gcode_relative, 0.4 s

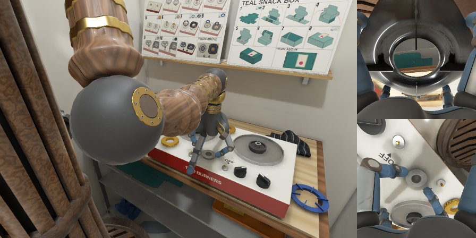R 200 -518 917, 0 0 -100, 46 89 0, 58, tips 0 -39 170, 145 0 159, 0 39 170, -144 0 160. L 218 165 944, 14 -10 -98, -17 98 -12, 195, tips 0 126 167, 127 0 167, 0 -127 167, -127 0 167. Base. Camera -374 -473 1362, 88 11 -47, 12 -99 -1

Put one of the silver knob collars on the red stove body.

T1 G91 G1 X-0.2 Y0.8 Z38.0 A0.0 B0.0 C0.0 S58.3
T1 M100 (ring) -0.4 0.0 -1.0
T2 M100 (thumb) 0.0 -1.0 0.0
